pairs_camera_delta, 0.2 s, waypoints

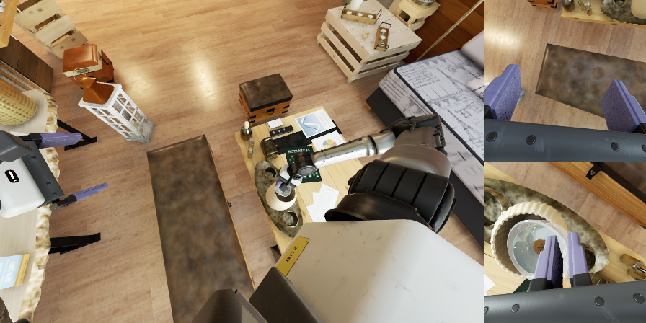R 179 107 766, -39 57 73, -84 -55 -3, 10. L -304 6 310, 38 -26 89, 40 91 10, 94. Camera 1029, 0 -36 -93

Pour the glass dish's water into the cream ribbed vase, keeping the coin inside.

R: position x=+2 y=-1 z=-2 rotation rx=+0.9 ry=-2.8 rz=+1.1 grip=-10 | L: position x=+0 y=+0 z=+0
